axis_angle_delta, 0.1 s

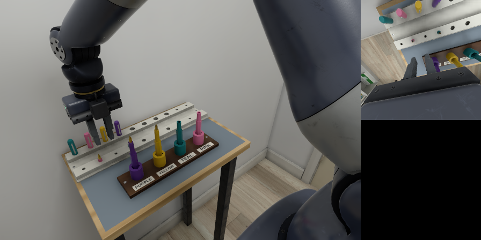R 535 156 99, -1 0 -100, 0 -100 0, 23. Base. Camera 81 258 434, 66 -49 -57, -61 -79 -3

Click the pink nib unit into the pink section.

position: 2.4 1.3 -3.0; rotation: 0.50 -0.86 0.03 0.4
base: 0.0 0.0 0.0
